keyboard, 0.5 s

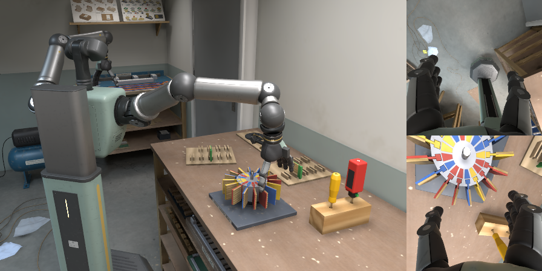R 236 521 998, 13 97 18, 70 -22 68, 124, tips 0 -72 146, 23 70 147, 0 70 147, -23 70 147. L -594 400 1976, 0 100 1, 97 0 -25, 126, tips 0 76 145, 23 -74 147, 0 -74 147, -23 -74 147. Base. Camera 678, 0 35 94, 100 1 0

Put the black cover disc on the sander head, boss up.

R> d24 r13 w106 k2 q13 j1 x33 thumb 0 12 0 index 0 -18 0 middle 0 -17 1 ring 0 -17 0
